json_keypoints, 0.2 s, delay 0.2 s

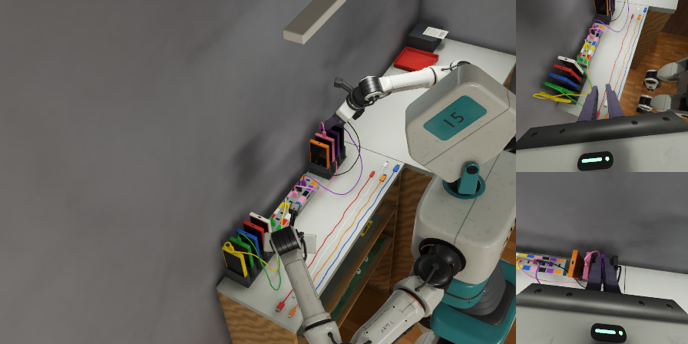R 601 -262 180, 58 0 -82, 0 -100 0, 6. L 420 258 231, 27 -49 -83, -89 -45 -2, 19. Base. Camera -140 1035 1544, 44 -53 -72, -83 -55 -11
{"right": {"points": [531.6, -262.1, 277.9, 601.2, -249.0, 180.1, 601.1, -274.9, 180.0]}, "left": {"points": [388.6, 317.6, 330.5, 403.1, 249.7, 230.7, 437.8, 267.1, 231.4]}, "base": [0.0, 0.0, 0.000]}

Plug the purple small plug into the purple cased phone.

{"right": {"points": [530.0, -262.7, 261.1, 597.3, -252.5, 161.7, 597.3, -272.5, 161.7]}, "left": {"points": [389.3, 317.1, 330.5, 403.6, 249.3, 230.7, 438.4, 266.7, 231.4]}, "base": [-0.1, 0.0, 0.000]}
